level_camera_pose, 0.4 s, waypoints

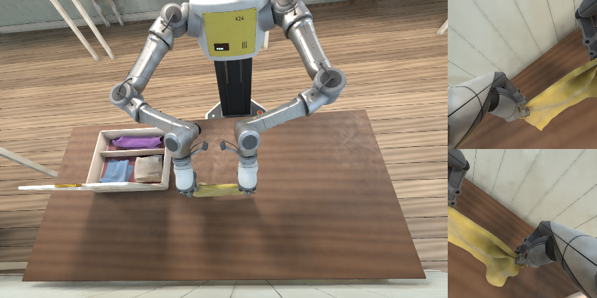R -194 847 250, 0 100 2, 0 2 -100, 0, tips 17 45 136, 27 55 136, 6 56 136, -11 52 132. L 6 848 250, 1 100 2, 1 -2 100, 0, tips 17 -43 135, 24 -56 136, 6 -54 136, -11 -52 131. Base. Camera 999, -8 89 44, 100 9 0
R452712313500600502500502400000t500500500i500500500m500500500r500500500 L501712312501600502501498600000t500500500i500500500m500500500r500500500 B500500500

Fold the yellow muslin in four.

R446714309500600502500502400000t503527488i494484493m500494497r500501500 L496714310501600501500499600000t503476490i497516493m500506497r500499500
